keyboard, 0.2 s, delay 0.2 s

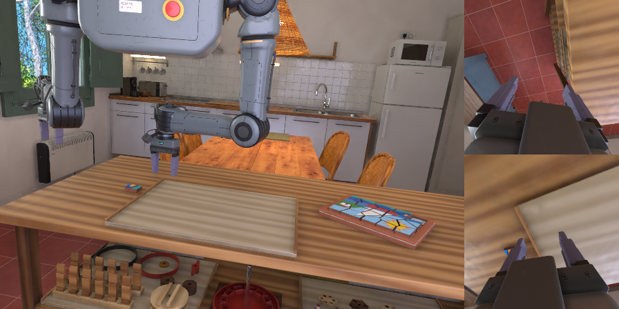R -219 350 1137, 1 100 0, 93 -1 -36, 68. L -689 290 1265, 0 100 0, 82 0 -57, 94. Base. Camera 423, 2 23 97, 100 -7 0

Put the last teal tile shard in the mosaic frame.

R> a35 f7 s10 q1
